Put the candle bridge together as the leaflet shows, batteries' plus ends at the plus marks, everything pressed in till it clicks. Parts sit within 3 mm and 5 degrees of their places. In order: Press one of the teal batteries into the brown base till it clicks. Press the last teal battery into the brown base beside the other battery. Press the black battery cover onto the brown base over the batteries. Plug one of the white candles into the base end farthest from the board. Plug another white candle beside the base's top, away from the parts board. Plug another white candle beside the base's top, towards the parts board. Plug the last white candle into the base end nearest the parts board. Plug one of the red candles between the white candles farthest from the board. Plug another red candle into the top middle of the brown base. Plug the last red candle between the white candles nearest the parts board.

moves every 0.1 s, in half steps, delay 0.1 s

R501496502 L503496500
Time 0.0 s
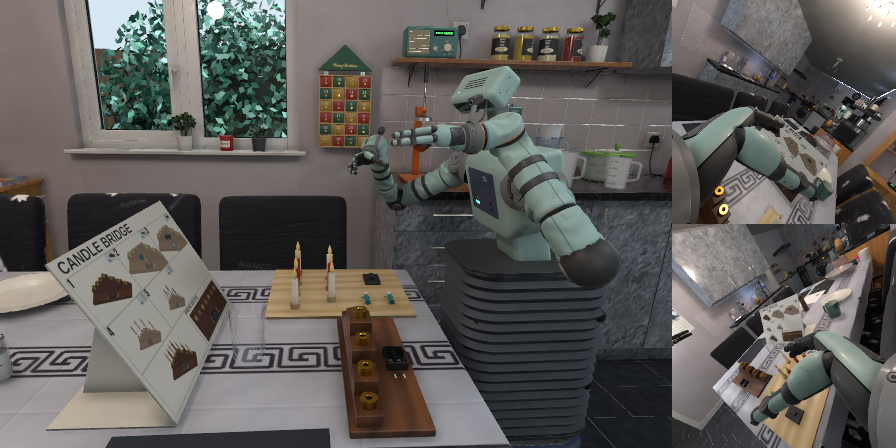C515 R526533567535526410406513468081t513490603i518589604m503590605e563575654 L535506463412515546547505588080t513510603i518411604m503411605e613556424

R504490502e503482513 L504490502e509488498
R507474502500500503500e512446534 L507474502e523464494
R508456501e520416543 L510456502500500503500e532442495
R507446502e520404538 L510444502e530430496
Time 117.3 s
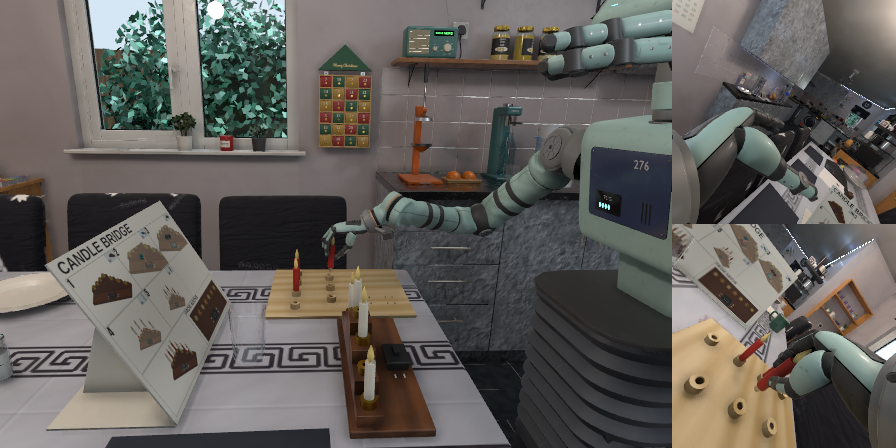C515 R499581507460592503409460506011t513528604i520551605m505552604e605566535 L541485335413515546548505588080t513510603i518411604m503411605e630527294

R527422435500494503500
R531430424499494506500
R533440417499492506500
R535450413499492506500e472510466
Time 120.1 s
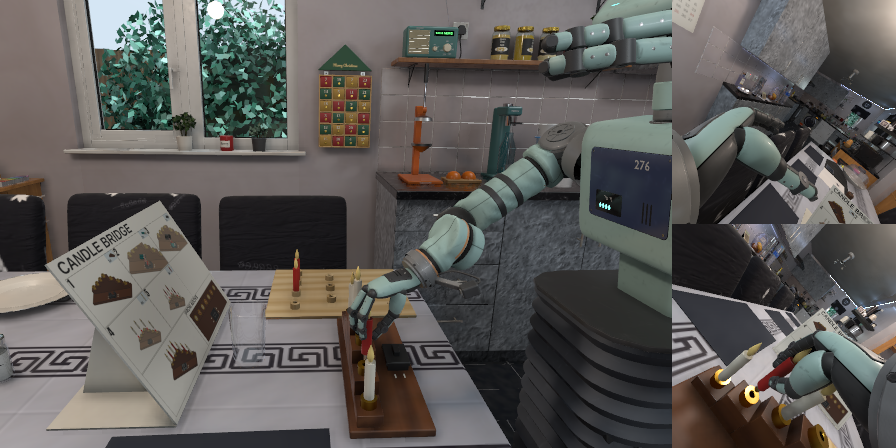C515 R514578399468594490410466473011t512528604i520551605m505552604e570556481 L541485334413515546548504588080t513510603i518411604m503411605e630527294

R501498502
hold
R503498503
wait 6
R503496503
hold
hold
R501502504
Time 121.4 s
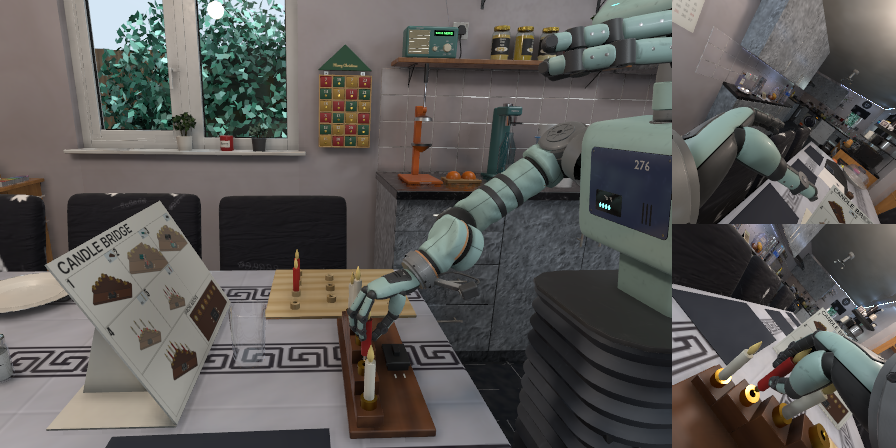C515 R513579399468594490410466473011t512528604i520551605m505552604e570557481 L541485334413515546548504588080t513510603i518411604m503411605e630527294

R501508504
R503510503
R503508500
R501508502
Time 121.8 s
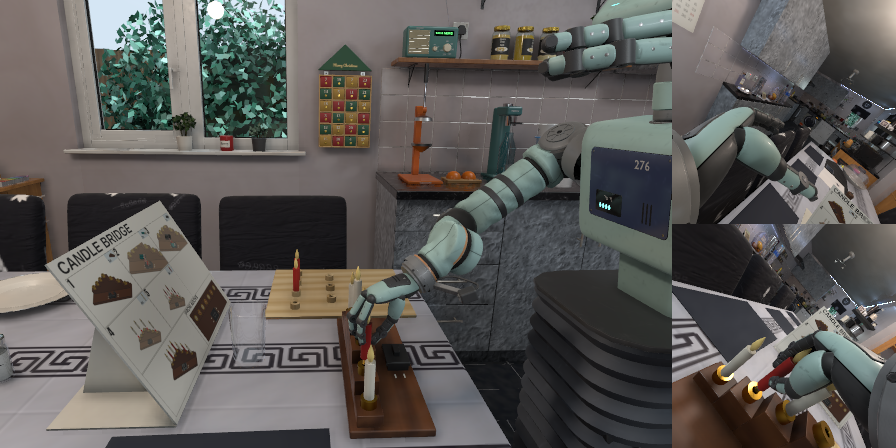C515 R513581399468594490410466473011t512528604i520551605m505552604e570557482 L541485334413515546548504588080t513510603i518411604m503411605e630527294

R503508503
R503504503
hold
hold
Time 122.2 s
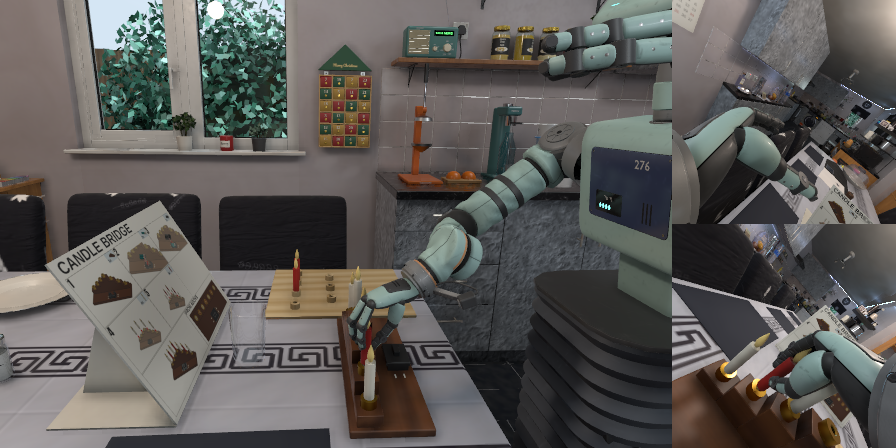C515 R513583399468594490410466473011t512528604i520551605m505552604e571558482 L541485334413515546548504588080t513510603i518411604m503411605e630527294

R501498502t501506498
R500500503t500502500i500499500m500499500
R501500504t500499500i500501500m500501500
Rt500499500i500502500m500502500
R500486503501502492500t500499500i500502500m500502500
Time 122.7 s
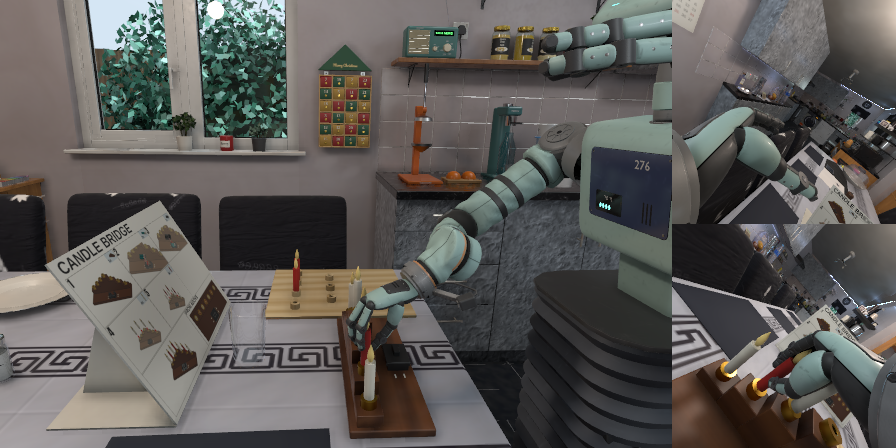C515 R513583399468594490410466473013t512527604i520551605m505552605e571558482 L541485334413515546548504588080t513510603i518411604m503411605e630527294

R498472501506502482500t500498500i500502500m500502500
R497462500508500475500e480466478
R497456500509500472500i500502500
R498460501508500475500t500499500
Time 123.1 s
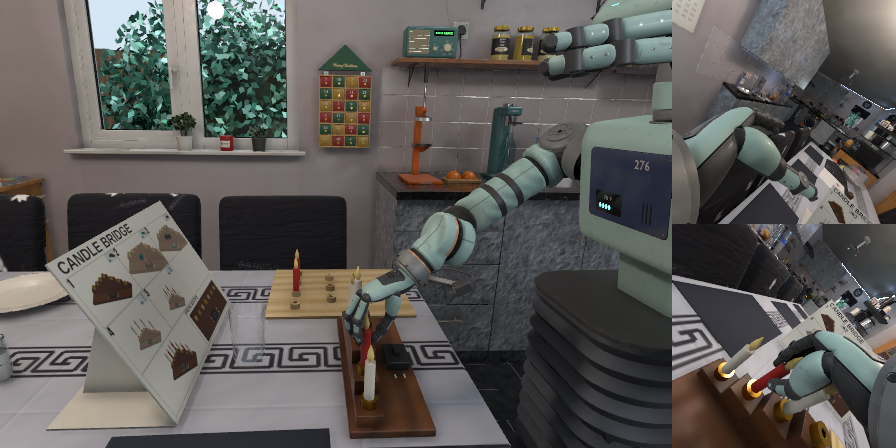C515 R513579400479598493406478472017t512525604i520554605m505555605e569554479 L541485334413515546547504588080t513510603i518411604m503411605e630527294

R500468500506498482500t500499500
R501480502504498489500t500498500i500501500m500501500
hold
hold
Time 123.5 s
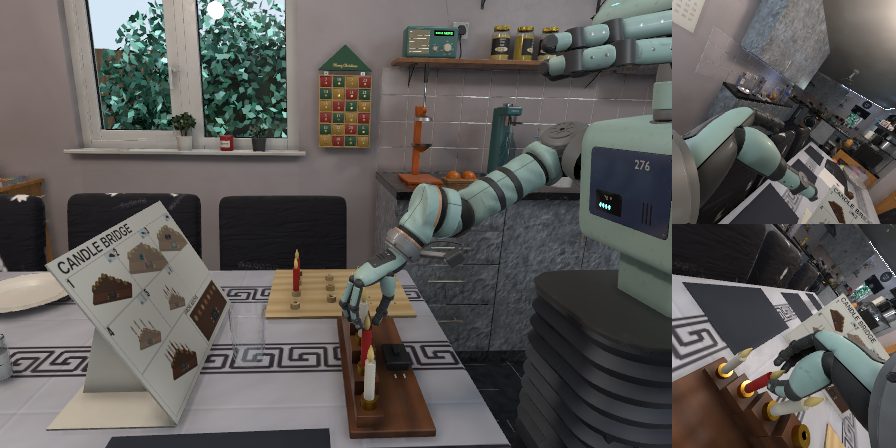C515 R513573399493600498405493471019t512524604i520555605m505555605e566549475 L541485334413515546548504588080t513510603i518411604m503411605e630527294

Rt501502500i500498500m500498500
Rt501504500i500496500m500496500
R501498502i500496500
Rt500503500i499495500m500496500
Rt500503500i499495500m500496500
